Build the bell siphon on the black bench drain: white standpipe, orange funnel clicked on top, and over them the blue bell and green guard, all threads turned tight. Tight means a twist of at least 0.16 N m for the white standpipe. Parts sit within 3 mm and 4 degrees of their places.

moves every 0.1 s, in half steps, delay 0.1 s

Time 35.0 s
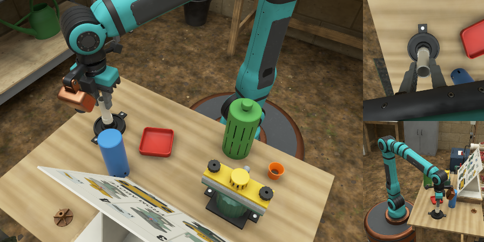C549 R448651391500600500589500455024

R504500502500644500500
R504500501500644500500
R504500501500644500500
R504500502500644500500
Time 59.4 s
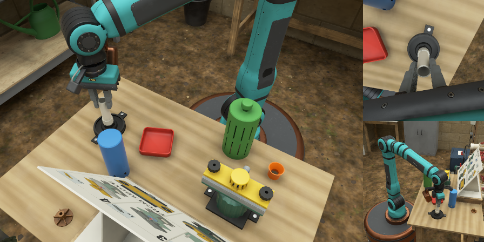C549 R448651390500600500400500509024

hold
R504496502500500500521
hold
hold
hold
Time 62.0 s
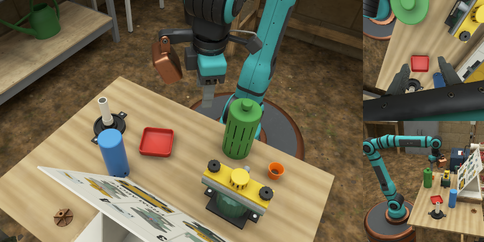C549 R517618366499600501520501402056

R657504449499406496500
R658516449499406497500
R655534450499404497500
R639568455500402497500
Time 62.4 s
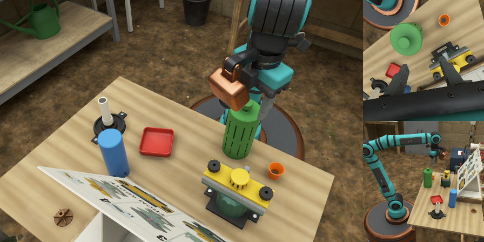C549 R541619358499600501566501425060

R618602462500402497500
R585634473499402496500
R552652484498402496500
R527654494499408496500
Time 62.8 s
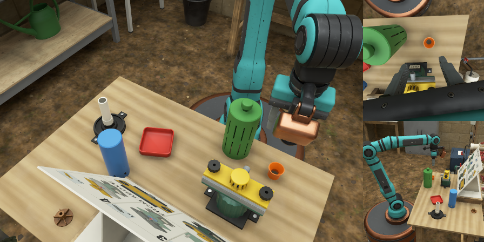C549 R561633351499600501595501470060

R512646500498416498500
R504620502498438498500
R502590502498462500500
R500556502
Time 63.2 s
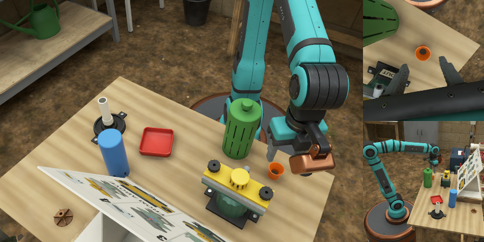C549 R564656350500600500599500517060

hold
hold
hold
hold
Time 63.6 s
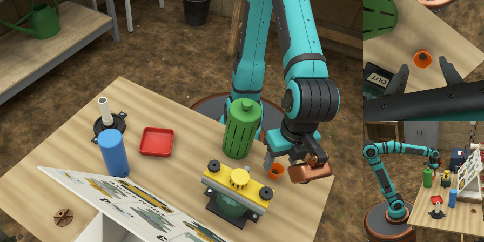C549 R564663350500600500597500524060

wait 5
R500516502500500500497
R500532502500500500494
R500544502
R500544502
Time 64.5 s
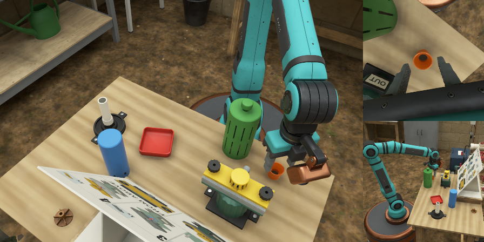C549 R564665350500600500597500524054

R501532502
hold
hold
R500500502500500500474
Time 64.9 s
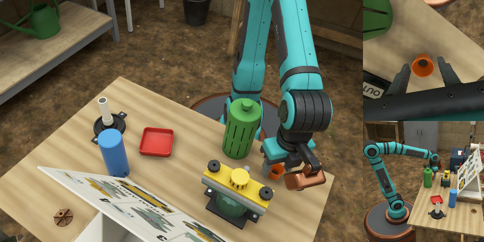C549 R564671350500600500597500524054

hold
R500498502
hold
hold
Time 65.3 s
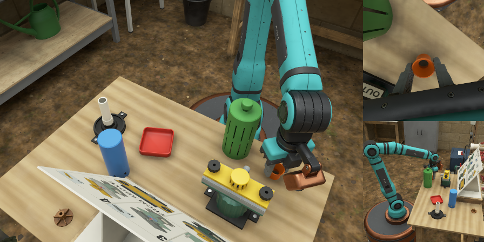C549 R564671350500600500597500524039

hold
R500476502
R500450502
R497410503
R493378504500498500500
R482352508500496500500
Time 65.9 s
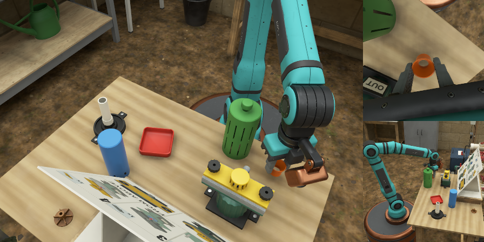C549 R564665350500600500597500524039

R470338511
R452336519500496500500
R436340524
R414352533502496501500
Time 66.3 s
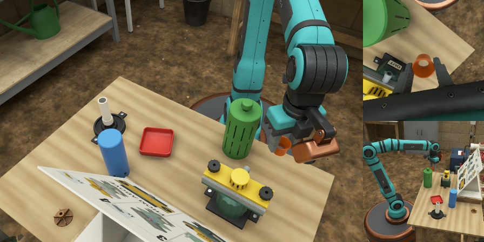C549 R560642352500600499597500526039

R394366539
R375388546502496501500
R360408552
R348434556501496502500
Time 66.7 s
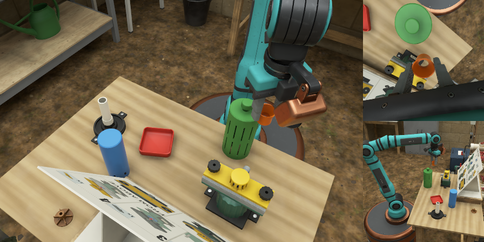C549 R545620357501600500596499528039

R343454558
R340474559501496502500
R340486558
R337500560501496503500
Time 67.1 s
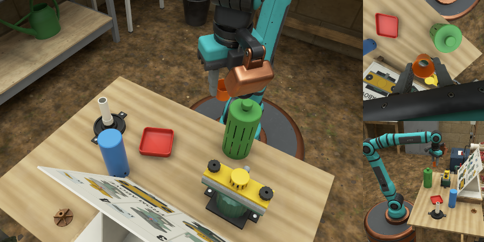C549 R521611365501600500595499530039

R334510561
R331516561501496504500
R331524560
R332532562501496503500
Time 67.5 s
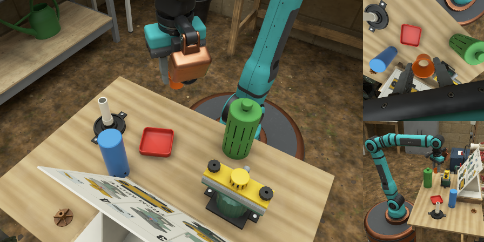C549 R495611374501600499595499531039

R333540562
R338552561501496503500
R344568558501496503500
R364588550
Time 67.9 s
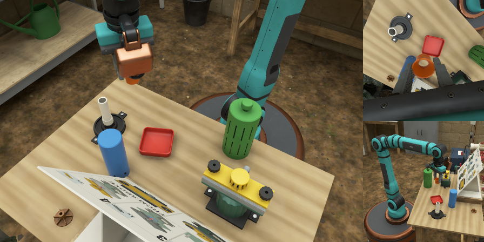C549 R469617383501600499594499533039

R390604541501496503500
R428602529
R460588517
R484560509
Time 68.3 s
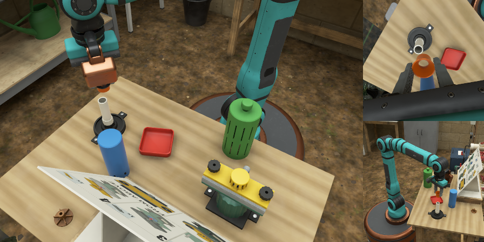C549 R450632390501600500594499535039

hold
hold
hold
hold
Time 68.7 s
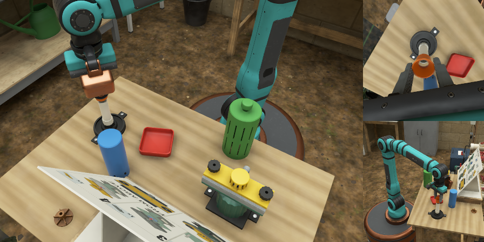C549 R448639391500600500593500536039

hold
hold
hold
R504498500
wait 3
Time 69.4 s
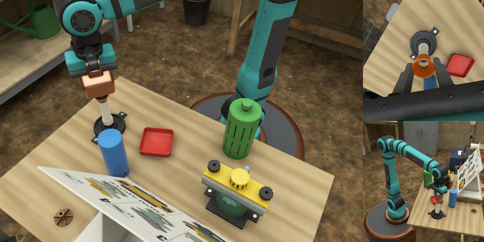C549 R448639390500600500593500535039

R502504501
R499510502
R499516502
R501518503
hold
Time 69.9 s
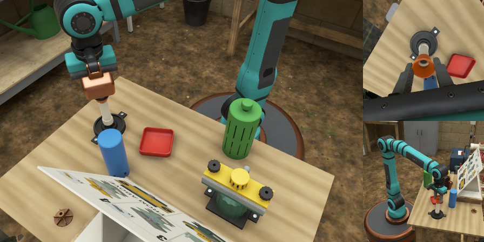C549 R447641391500600500593500536039

hold
hold
hold
hold
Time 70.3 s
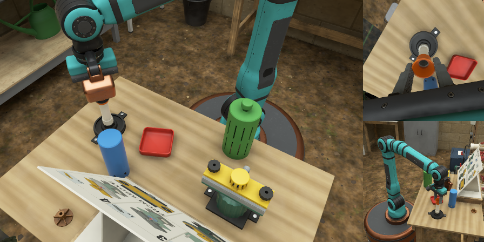C549 R448643391500600500593500536039

R502506501
R502512501
R502518501
R502520501
R502520501
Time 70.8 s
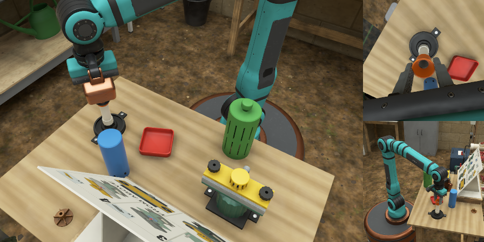C549 R448645391500600500593500535039

R502520501
R502522501
R502520501
R502512501
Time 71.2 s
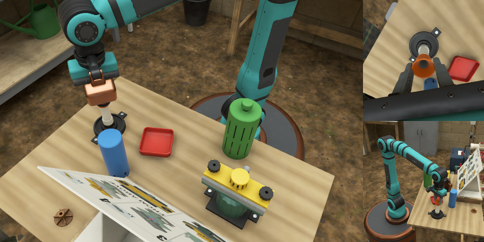C549 R448646390499600500594501535039

R502506501
R502498501
R502494501
R502492501
hold
hold
R502492501501500498519
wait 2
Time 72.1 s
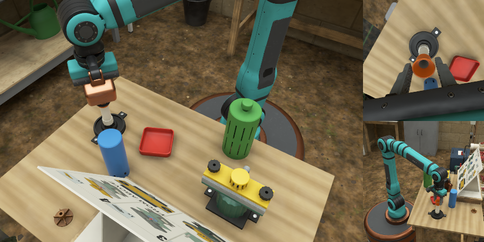C549 R448645390500600500594500535056

hold
hold
hold
R503480497499496502500
R507462488499492502508
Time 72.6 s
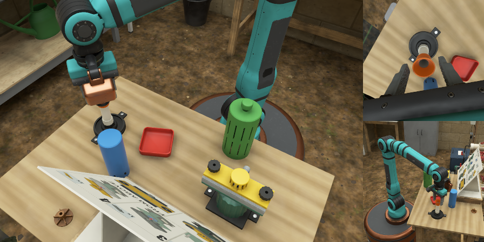C549 R448645390501600500594499535058

R516444459500482500500
R527438427500474500512
R536438394500466500500
R543442375500462500508
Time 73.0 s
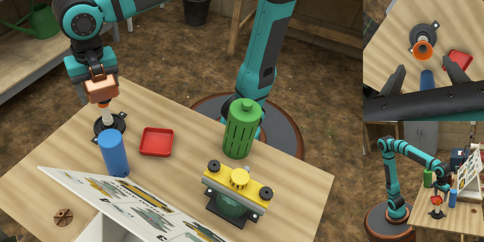C549 R450637383500600500590500544074

R547448364500460500500
R548460365500460500500
R541478383498464499500
R534498408498472499500
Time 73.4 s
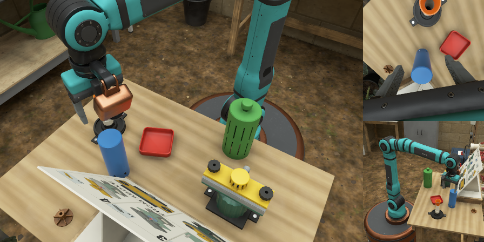C549 R457629362500600501578500563082

R522520443498482499500
R513534471
R507528490
R503516497
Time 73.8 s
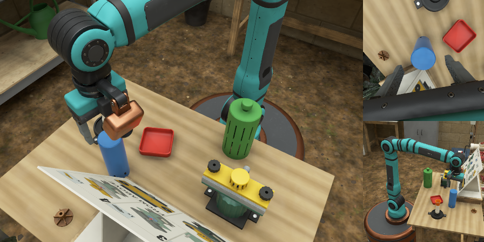C549 R460632353500600500571500570082

hold
hold
hold
hold
R501514501500498500497
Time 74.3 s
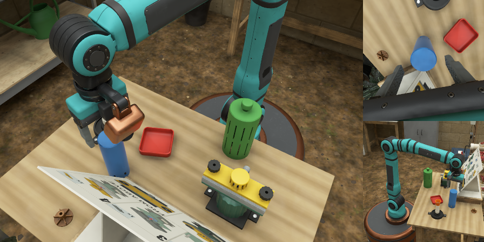C549 R460634353500600500571500570082

R501530501500498500493
R501548501
R501556501500500500497
R503556500
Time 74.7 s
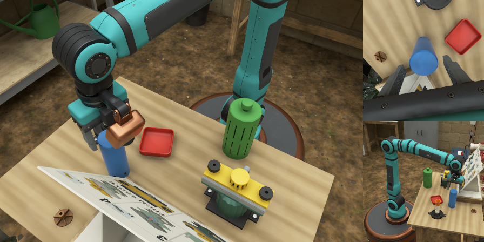C549 R460639353500600500571500571072

R503548500
R503532500
hold
hold
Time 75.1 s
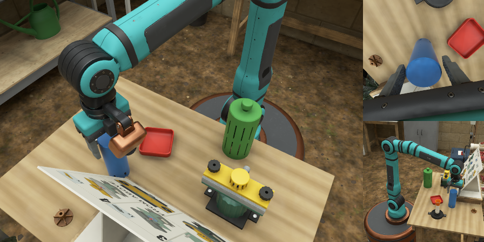C549 R460647353500600500571500571072

R501500501499500501477
hold
hold
R501498501500500500500
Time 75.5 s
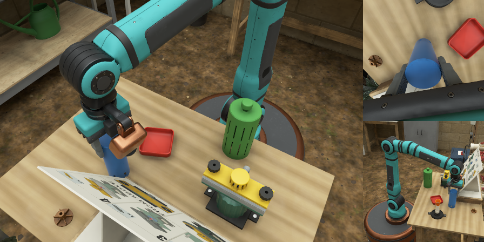C549 R460647353500600500571500571056

hold
R501498501500500500491
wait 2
R503476503
R503450503
R501410507
R497378514
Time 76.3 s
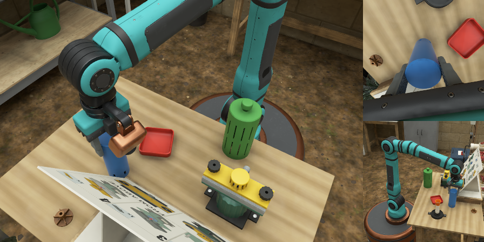C549 R460645353500600500571500571056

R493356530
R486346548
R479352575
R470368600
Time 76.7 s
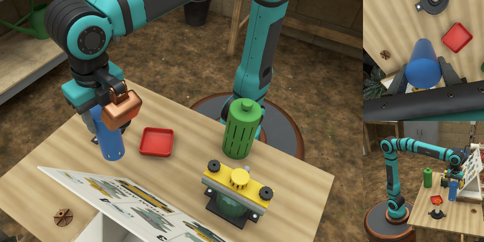C549 R459624356500600500571500571056

R462394626
R457420641
R457458639
R463492624
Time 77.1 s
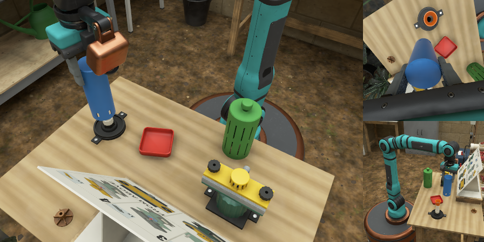C549 R453606374500600499571501571056

R474524588
R486542551
R496538524
hold
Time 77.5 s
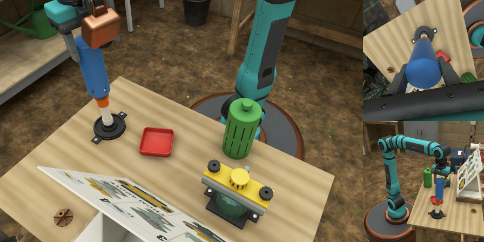C549 R448607389500600499571500571056

hold
hold
hold
R503514500
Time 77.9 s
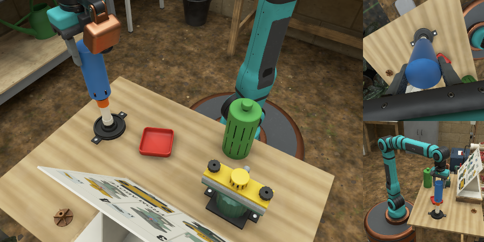C549 R448610391500600500571500571056

R503534500
R503564500
R503586500
R503602500
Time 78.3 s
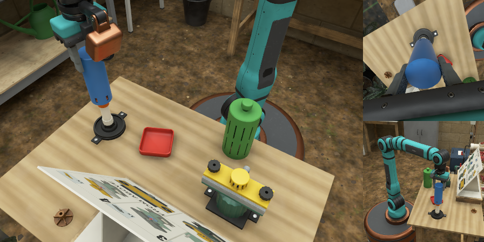C549 R448617390500600500571500571056

R503608500
R504606501
R503596503
R503574503
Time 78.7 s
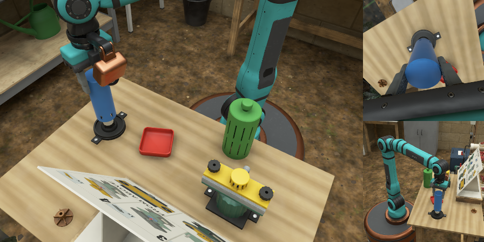C549 R448634390500600500571500571056

R501554501
R503536500
R503528500
R503516500
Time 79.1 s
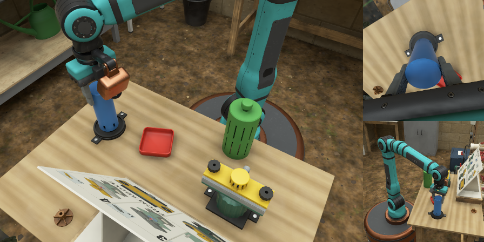C549 R448643390500600500571500571056

hold
hold
hold
R501500501500500500520
hold
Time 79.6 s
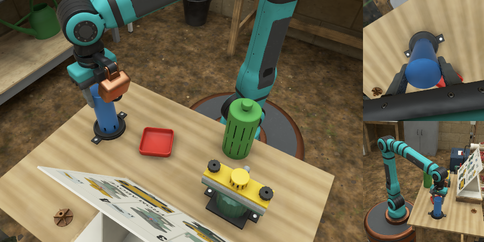C549 R448645390500600500571500571056

hold
hold
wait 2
R504478501
R504454501
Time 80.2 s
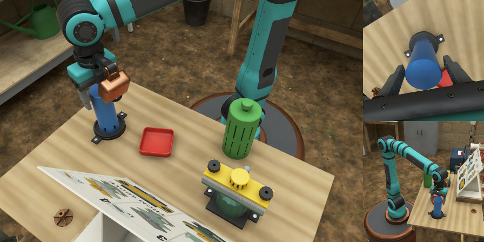C549 R448645390500600500571500571076

R510420499
R521394496500500500495
R552382490
R586384484500500500491
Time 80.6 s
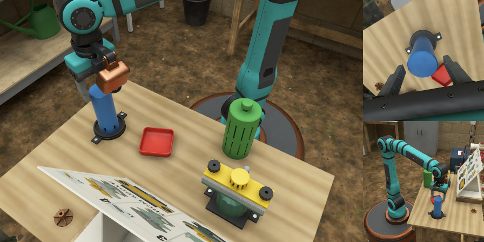C549 R449636390500600500571500571076

R620404479
R641426474500500500497
R654450473
R660466470500500500497
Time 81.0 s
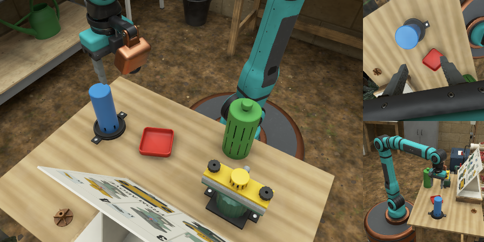C549 R464620387500600500571500571064

R664480472
R665488470499500499496
R665494470
R664498472500500497497
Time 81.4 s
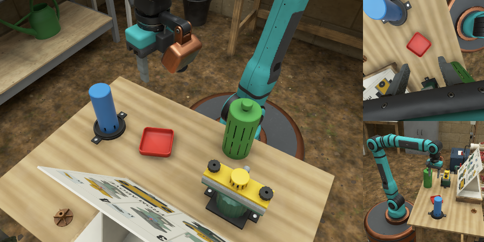C549 R490615382499600500571500571057

R661502471
R660506473
R656510471
R650512474
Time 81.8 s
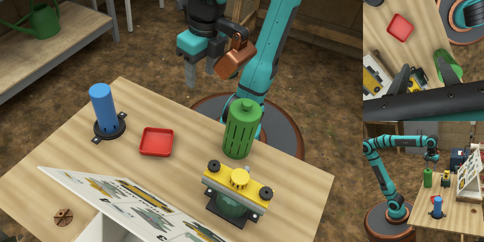C549 R515615377499600501571500571054

R630520477
R607526483497500497497
R572536487497500497497
R541540493
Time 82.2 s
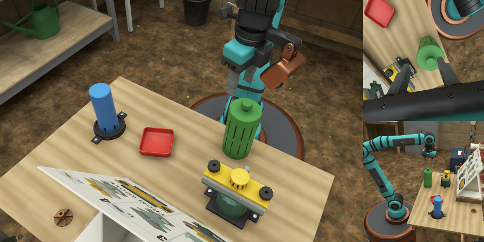C549 R536618373499600501571500571051

R517534497
hold
hold
R501502501
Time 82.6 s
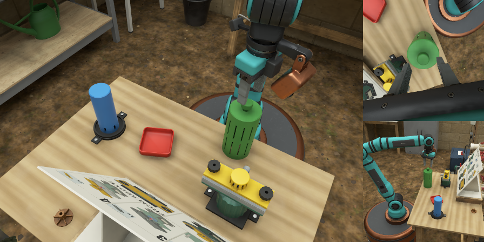C549 R541623372500600500571500571051

hold
hold
R500518500500500500496
R500536500500500500492
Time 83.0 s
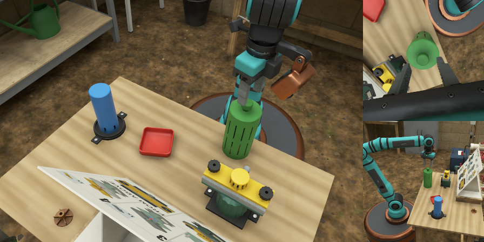C549 R541624372500600500571500571051

R500550500
R500550500
R500536500
hold
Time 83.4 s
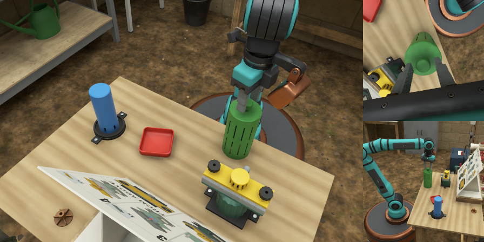C549 R541631372500600500571500571043

hold
R501500501500500500475
hold
hold
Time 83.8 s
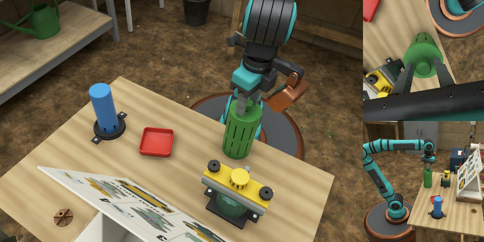C549 R541633372500600500571500571030

hold
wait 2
R500478503
R496452501
R480414506
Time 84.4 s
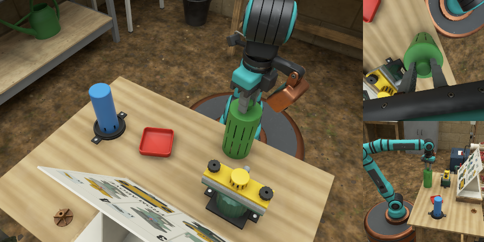C549 R541632372500600500571500571027

R459386510
R428374516
R400376521
R374388527
